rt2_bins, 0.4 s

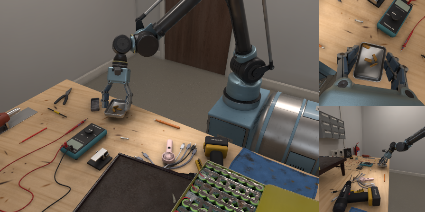R 620 600 52, -20 49 -85, 93 37 -1, 84. Camera -16 1262 694, 44 -69 -58, -84 -54 0

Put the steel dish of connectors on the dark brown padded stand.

0 101 154 184 129 127 128 97
